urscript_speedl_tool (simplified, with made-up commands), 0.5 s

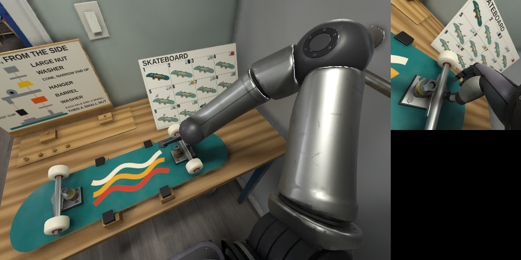R -28 526 367, 0 100 0, -9 0 100, 17, tips 12 18 104, 12 61 106, 5 36 62, -8 33 55. Base. Head -25 52. Camera 636, 0 79 62, 100 0 0

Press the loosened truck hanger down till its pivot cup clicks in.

speedl(in_tool([-0.001, -0.003, 0.025, 0.00, 0.00, 0.00]), a=5)
rq_move(199)
set_thumb([0.000, 0.000, 0.000])
set_index([0.000, 0.000, 0.000])
set_middle([0.000, 0.000, 0.000])
set_ring([0.000, 0.000, 0.000])
set_base([0.000, 0.000, 0.000])
set_head([0.00, 0.00])
